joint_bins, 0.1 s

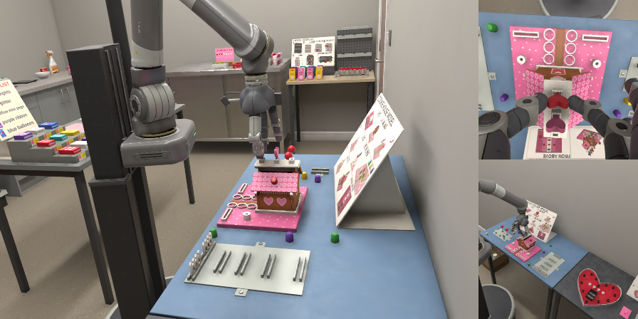R joints 47 4 17 125 -18 58 -120, 403 -205 189, 0 -2 -100, 24 97 -2, 26, tips 0 -26 175, 30 98 176, 0 23 178, -30 105 172. Torso joints 756. Base. Camera 410 -1261 546, -6 94 -34, 100 4 -9

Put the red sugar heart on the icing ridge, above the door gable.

128 128 128 128 128 128 128 51 128 126 128 128 128 128 128 129 128 128 128 128 128 128 128 128
